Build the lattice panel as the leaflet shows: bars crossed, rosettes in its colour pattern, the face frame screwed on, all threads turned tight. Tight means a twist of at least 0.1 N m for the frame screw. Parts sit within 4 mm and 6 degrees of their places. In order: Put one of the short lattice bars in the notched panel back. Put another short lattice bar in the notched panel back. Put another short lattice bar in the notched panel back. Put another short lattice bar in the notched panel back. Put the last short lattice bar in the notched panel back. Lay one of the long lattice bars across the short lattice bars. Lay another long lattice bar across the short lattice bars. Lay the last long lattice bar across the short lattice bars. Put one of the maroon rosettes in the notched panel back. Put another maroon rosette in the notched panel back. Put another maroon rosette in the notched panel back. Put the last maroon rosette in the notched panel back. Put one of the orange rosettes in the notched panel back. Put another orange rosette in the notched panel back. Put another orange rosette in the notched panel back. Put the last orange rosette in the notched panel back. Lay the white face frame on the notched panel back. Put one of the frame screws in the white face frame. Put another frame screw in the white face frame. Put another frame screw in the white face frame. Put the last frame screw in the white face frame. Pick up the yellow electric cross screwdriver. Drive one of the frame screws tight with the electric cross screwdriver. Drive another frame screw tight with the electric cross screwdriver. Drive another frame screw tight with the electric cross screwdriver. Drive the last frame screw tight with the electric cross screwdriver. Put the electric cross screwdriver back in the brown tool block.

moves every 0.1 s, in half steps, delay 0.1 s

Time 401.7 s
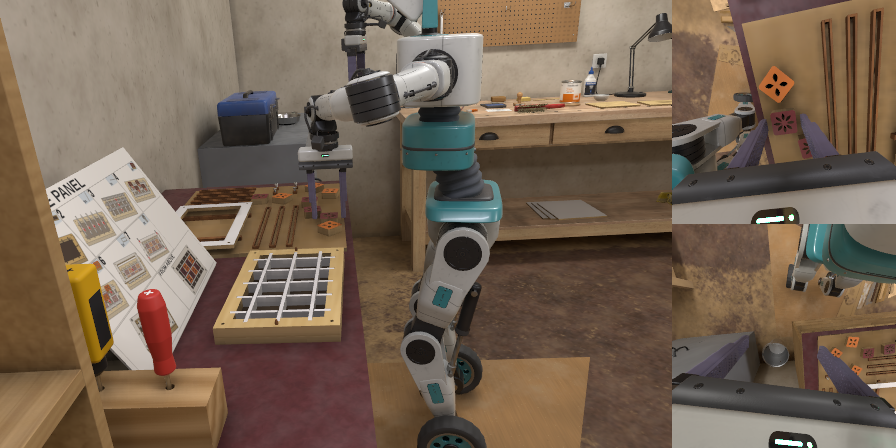C521 R516546672500600500478500402128e559492732 L492608549500600500400500500061e518528479

L500498500500500500460
L500500500500500500460
L500500500500500500460
L500500500500500500460
L500500500500500500490
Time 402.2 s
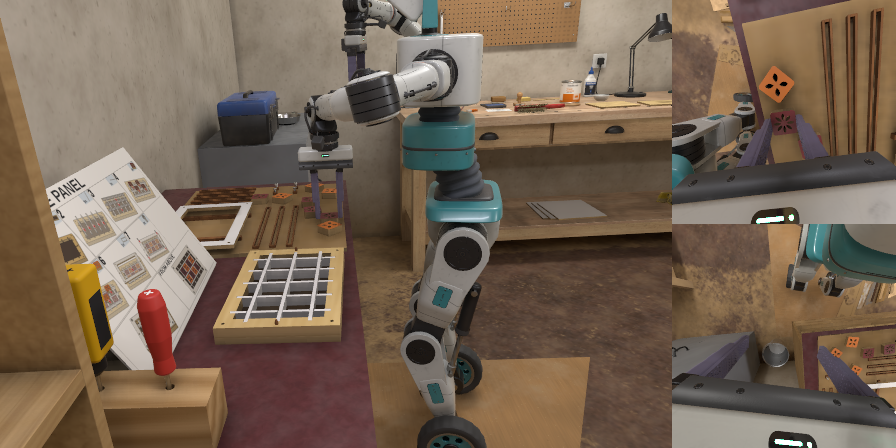C521 R516546672500600500478500402128e559492732 L492608549500600500400500500044e518528479

L500500500500500500490
L500498500500500500490
L500488500
L499476498
L499470490
L495464479501498497500
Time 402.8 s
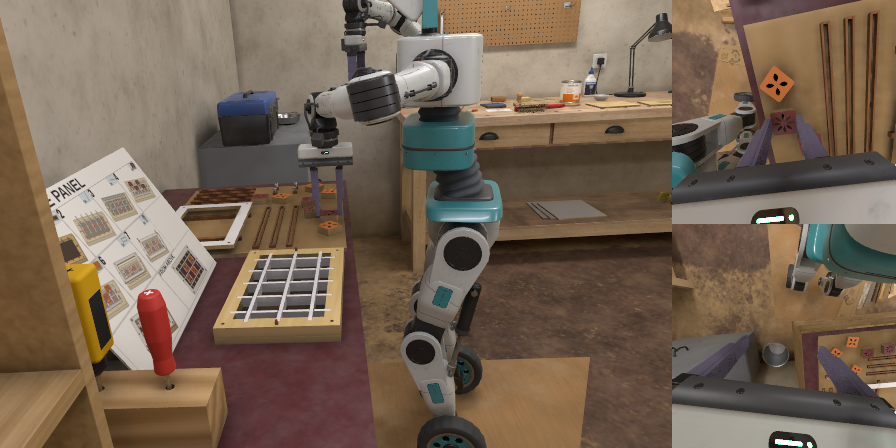C521 R516546672500600500478500402128e559492732 L492605549500600500400500500044e518528479

L490458453501490497500
L483452428502482499500
L482450413502474499500
L483452409503468497500
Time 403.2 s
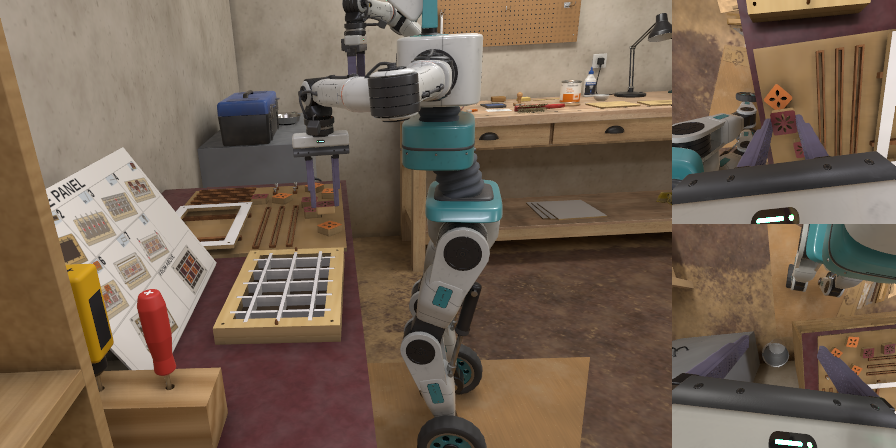C521 R516546672500600500478500402128e559492732 L490596539500600501400501492044e529526474

L481456409503466497500
Re501500502 L480462412504464499500e554512490
L482466417502464499500
L483472421502464499500
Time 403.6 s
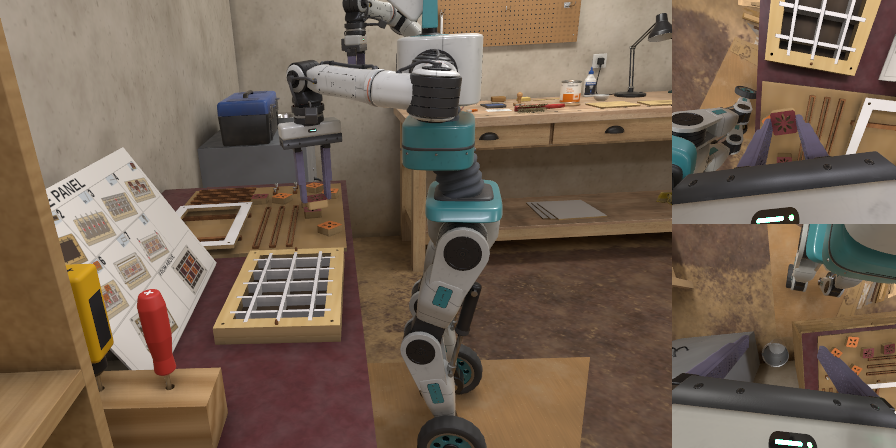C521 R516546672500600500478500402128e559492732 L486586519501600505405503468044e545527471

L483478421502462499500
L483482421504462501500
L483486421504464501500
L483492421503464501500
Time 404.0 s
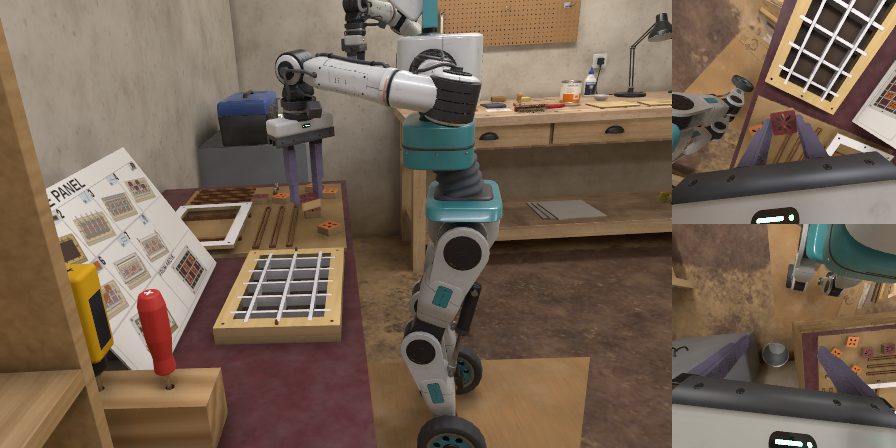C521 R516546672500600500478500402128e559492732 L482581502500600509418505443044e551529470

L482498424502464499500e511508500
L482502424504464499500e500508500
L481506422504464501500
L482506419503462501500
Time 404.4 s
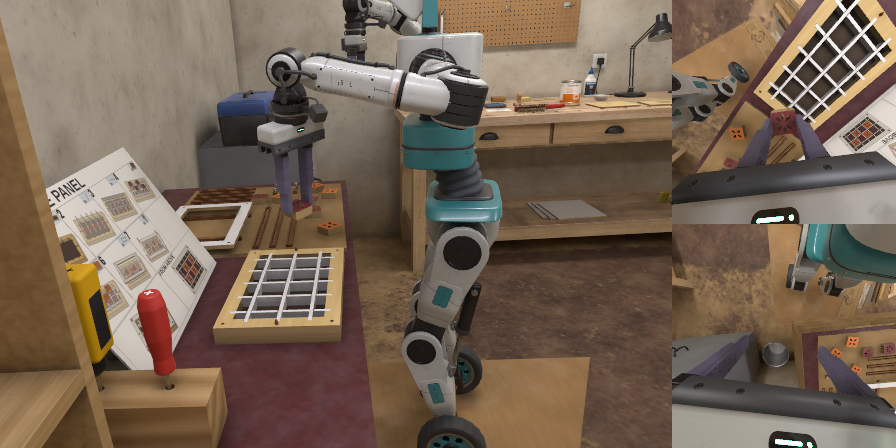C521 R516546672500600500478500402128e559492732 L479580485497599512437508423044e553530470

L482504417503462501500
L481504416503464501500
L480506412503464501500
L478512408501464502500
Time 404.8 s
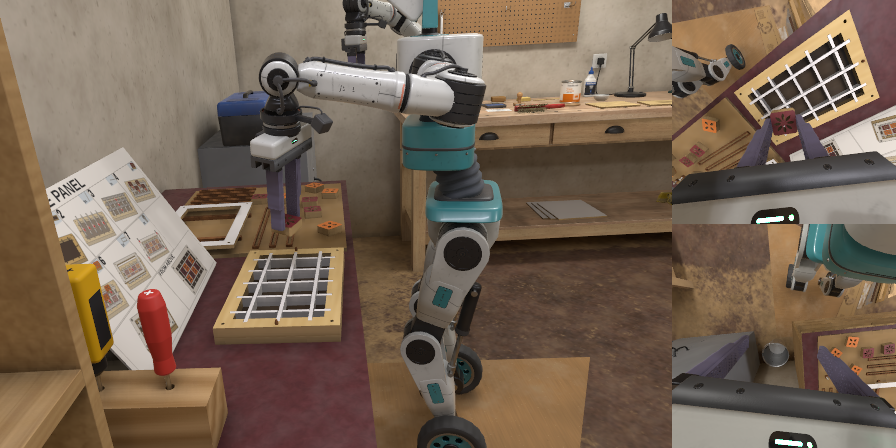C521 R516546672500600500478500402128e559492732 L475582465493599515464511407044e551529470

L478524406501464502500
L480538407503466501500
L482558419503470501500
L484572438501476502500
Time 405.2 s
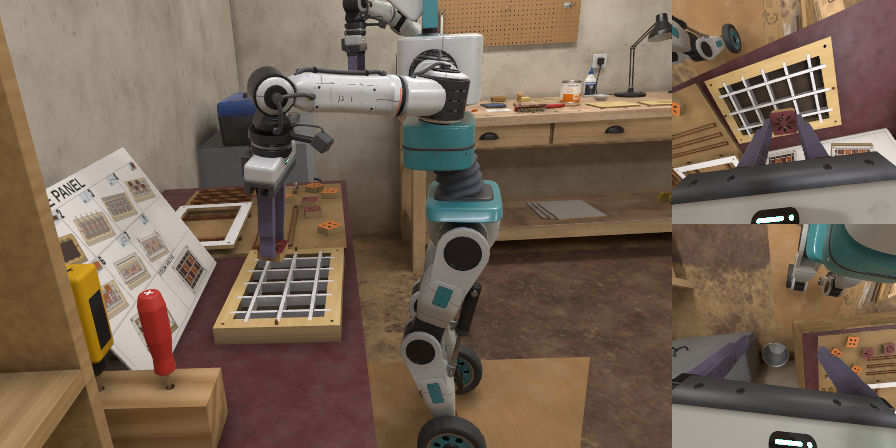C521 R516546672500600500478500402128e559492732 L471586447489598515486514402044e545527471

L489564463498486501500
L495544485
L499522496
hold
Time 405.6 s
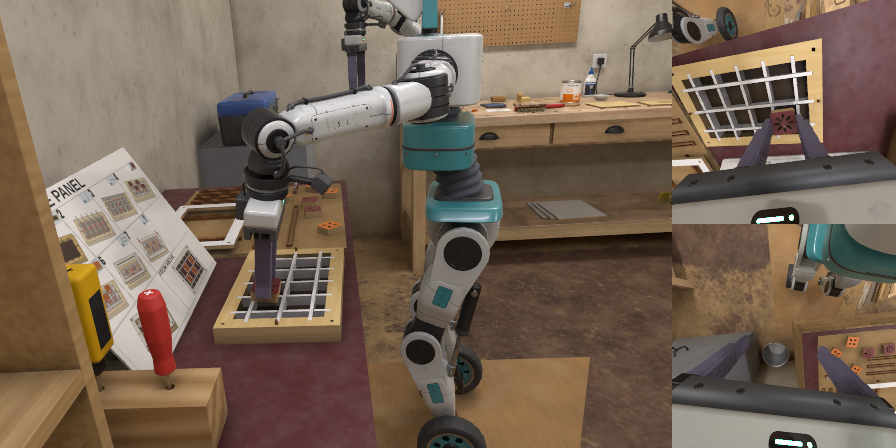C521 R516546671500600500478500402128e559492732 L469599438487598514498514401044e539527472

hold
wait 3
L499500503
hold
hold
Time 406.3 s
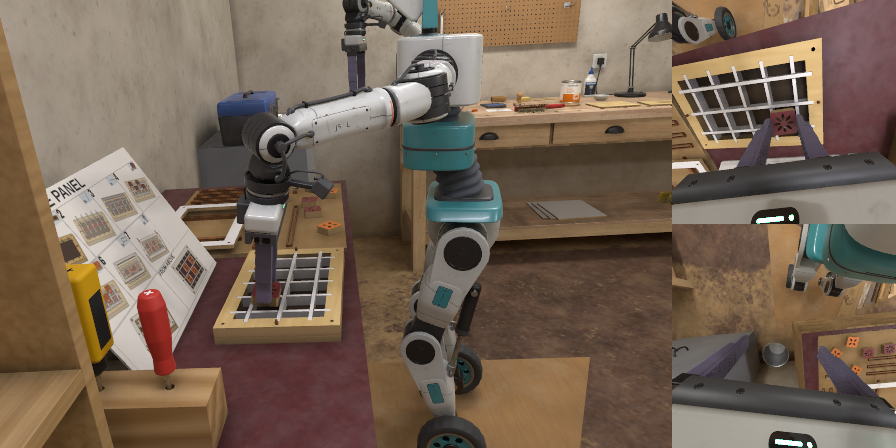C521 R516546672500600500478500402128e559492732 L469600438487598514497514401044e539527472

hold
L500502500
L497508499
L497510499
L501508497
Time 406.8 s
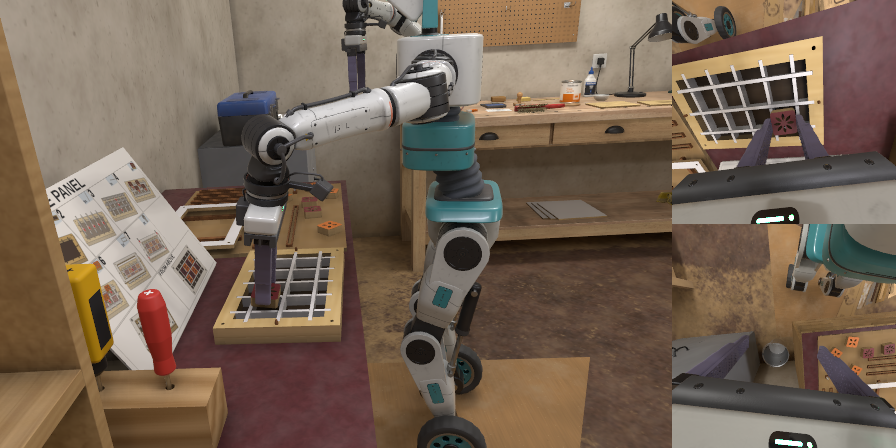C521 R516546672500600500478500402128e559492732 L468601438487598514497514401044e538527472

L504506494
L505508496
L502508499
L498508501494500496500
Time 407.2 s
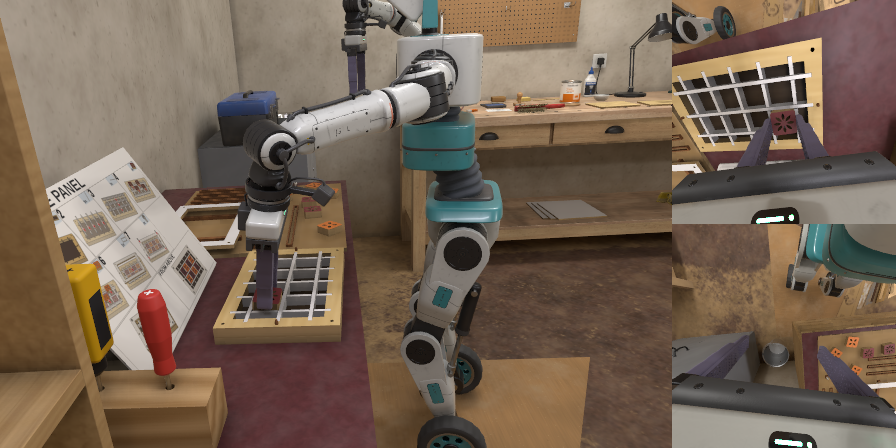C521 R516546672500600500478500402128e559492732 L469603437487598514497514401044e538527472

L498508501488500489500
L496506501485500486500
L496506501485500486500
L499508503487500488500
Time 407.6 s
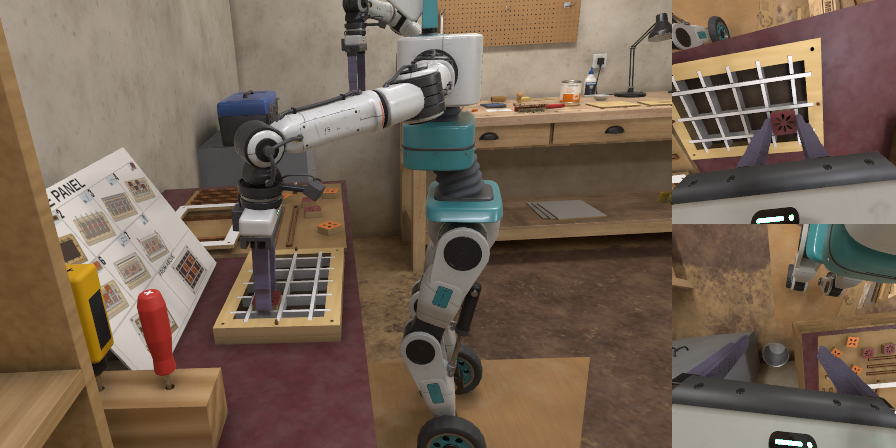C521 R516546672500600500478500402128e559492732 L468604438494600505498505400044e536527472

L499510503492500490500
hold
hold
hold
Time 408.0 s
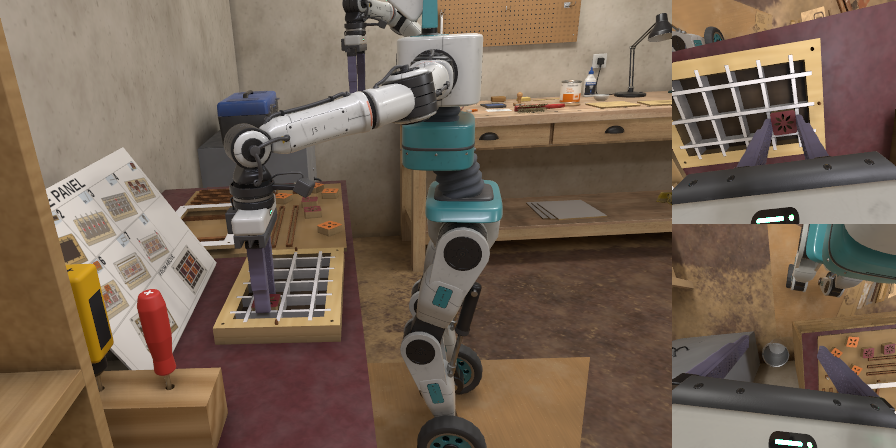C521 R516546672500600500478500402128e559492732 L468606438500600500498500400044e533527473

L500500500498500501510
L500500500498500501509
hold
hold
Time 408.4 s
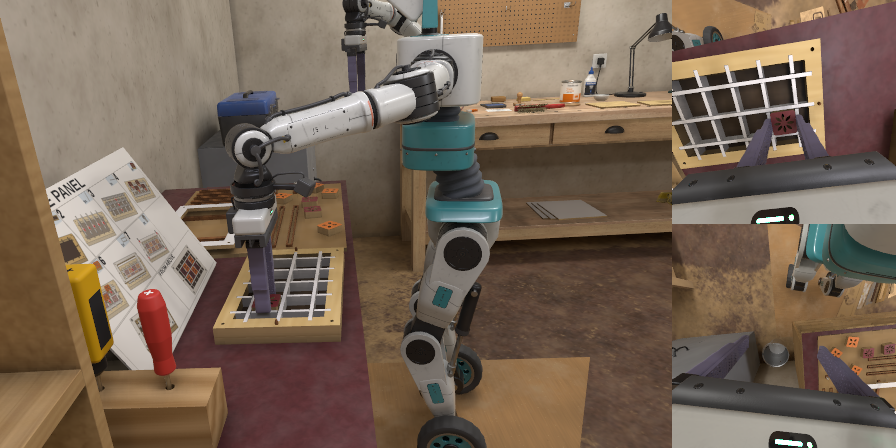C521 R516546672500600500478500402128e559492732 L468606438500600500499500400053e534527473

hold
L501492510
L503482527
L506470553
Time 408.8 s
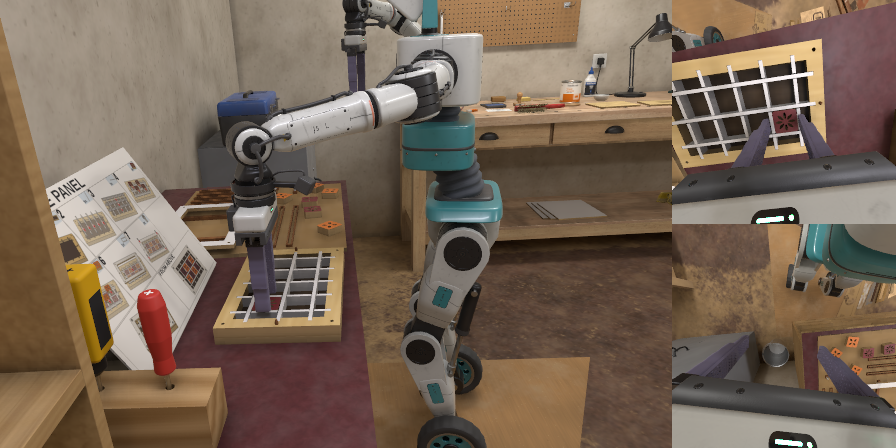C521 R516546671500600500478500402128e559492732 L468605440500600500498500400053e535527473

L511462579502498499508
Re501500502 L512460593e542508492
L511462598500498500500
L511464602502496499500
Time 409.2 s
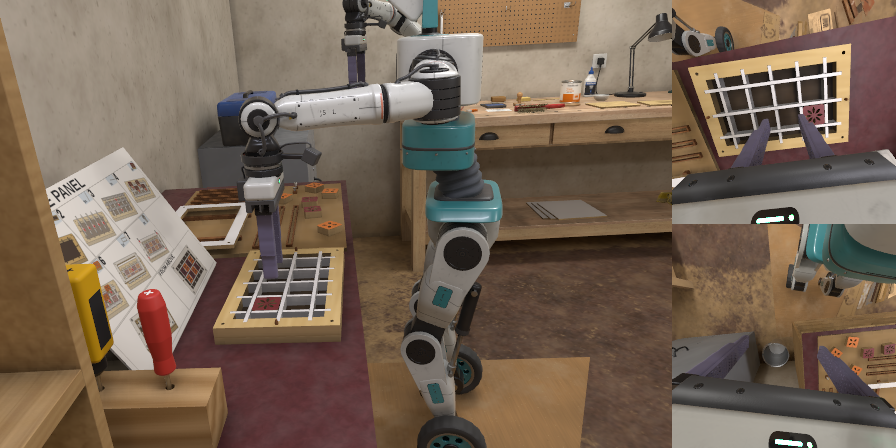C521 R516546672500600500478500402128e559492732 L470595459499600499500499400061e545528471

L513468604502496499500
L513472604502496499500
L514476605502496499500
L513482608504496499500
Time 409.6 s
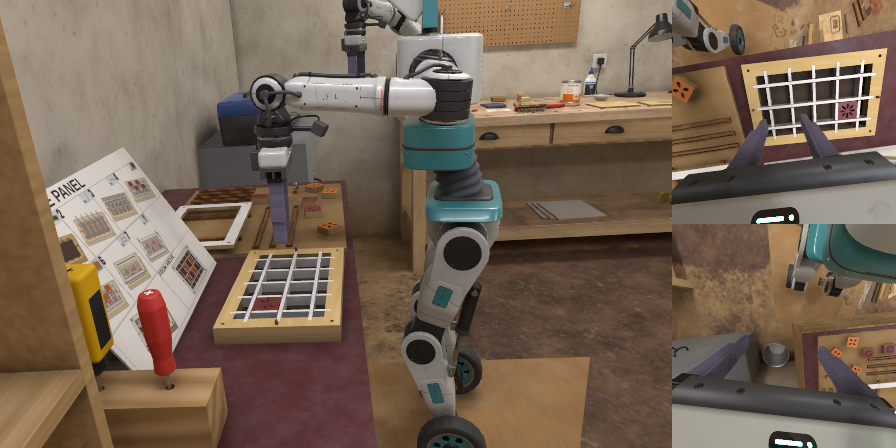C521 R516546672500600500478500402128e559492732 L473590479499600499503499400061e548528470

L511488609504496499500
L511496609503496497500
L511502609501496497500
L511502609502496499500
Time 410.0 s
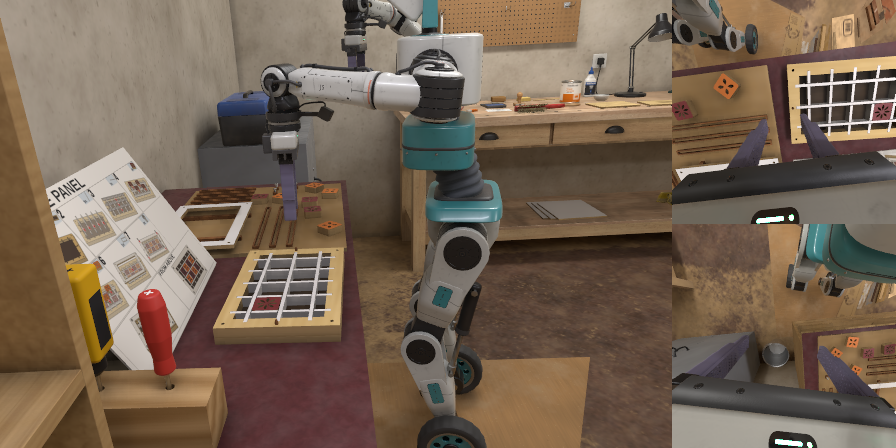C521 R516546672500600500478500402128e559492732 L475587502499600500506500400061e544527471

L513498608502494499500
L513496608
L511496609504496499500
L510496607504496499500
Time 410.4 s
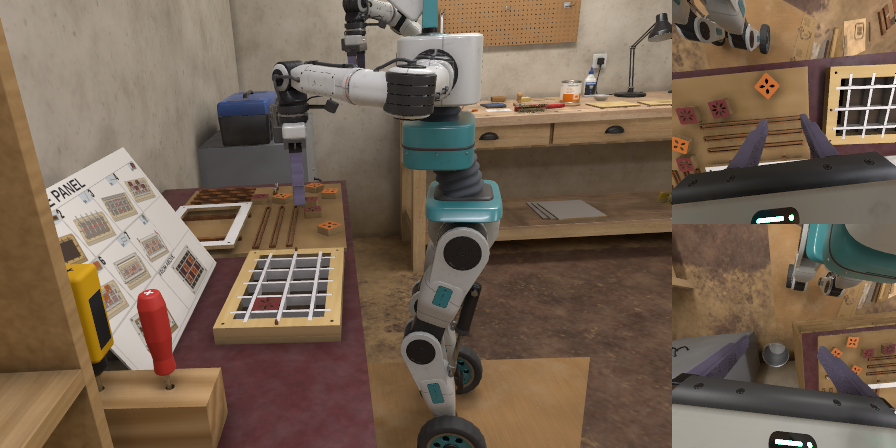C521 R516546672500600500478500402128e559492732 L477587529500600500510500400061e529525474

Re499500498 L512498606502496499500e425482533
L512506606500496500500e419476541
L511514602500496500500
L511538592
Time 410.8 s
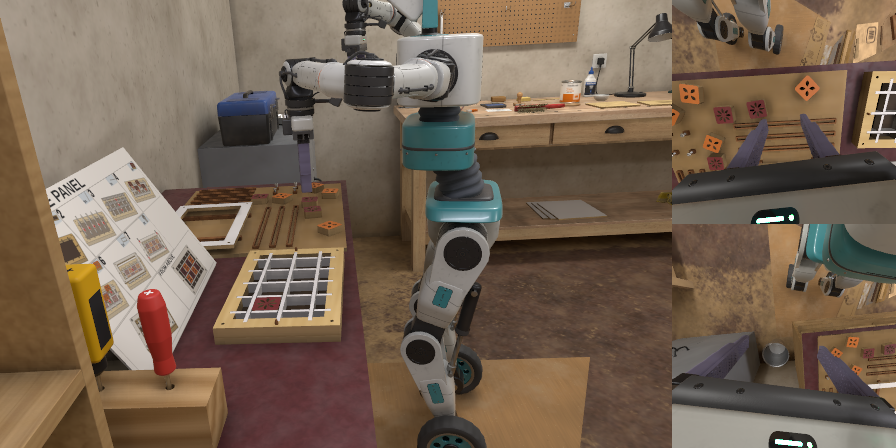C521 R516546672500600500478500402128e559492731 L479588549499600500512500401061e516522481

L508558576502498499500
L504556547
L501542521
L500524506
